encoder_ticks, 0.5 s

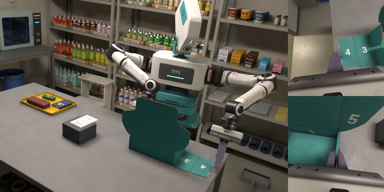R joints 112 15 -116 94 -96 67 89, 559 -60 30, 43 -6 -90, -15 -99 0, 9. L joints 114 53 -123 90 -87 54 26, 606 326 27, 42 -7 -91, -16 -99 0, 0. Torso joints 309. Base. Camera 1672 304 718, -89 -28 -37, -34 94 9
3321,2220,731,3114,954,2814,3060,9,3343,2648,648,3067,1063,2663,2349,0,309,0,0,2048

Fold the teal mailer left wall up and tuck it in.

3312,2220,726,3111,953,2807,3057,7,3332,2633,643,3090,1032,2652,2406,0,308,0,0,2048
